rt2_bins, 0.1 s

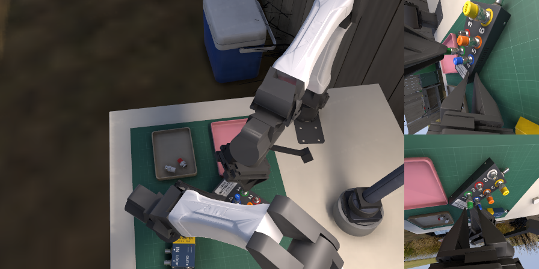R 251 -55 900, 38 19 -91, -28 96 8, 23. L 305 -34 854, -39 -67 -63, 32 55 -77, 15. Camera 364 369 1719, -2 -56 -83, -100 4 0

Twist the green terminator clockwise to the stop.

0 128 127 123 125 122 131 179 128 128 128 128 128 128 205
